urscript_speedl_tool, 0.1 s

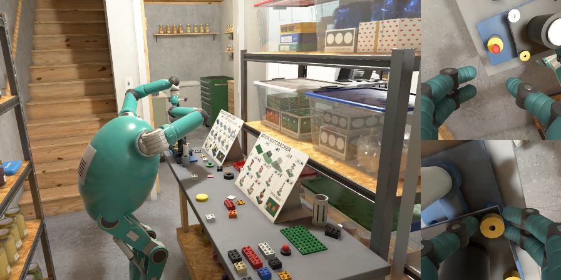R -235 608 1958, -1 100 1, -100 0 -5, 26, tips 0 -22 146, 12 21 147, -12 21 147. L -245 441 2135, -1 100 0, -11 0 -99, 31, tips 0 25 145, 12 -23 147, -12 -23 147. Base. Camera 683, -1 27 96, 100 3 0

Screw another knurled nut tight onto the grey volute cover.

speedl(in_tool([0.021, -0.042, -0.006, 0.00, 0.00, 0.00]), a=5) # right
rq_move(203) # right
set_thumb([0.000, 0.000, 0.000]) # right
set_index([0.000, 0.000, 0.000]) # right
set_middle([0.000, 0.000, 0.000]) # right
speedl(in_tool([0.000, 0.000, 0.000, 0.00, 0.00, 0.00]), a=5) # left
rq_move(191) # left
set_thumb([0.000, 0.000, 0.000]) # left
set_index([0.000, 0.000, 0.000]) # left
set_middle([0.000, 0.000, 0.000]) # left
set_base([0.000, 0.000, 0.00])
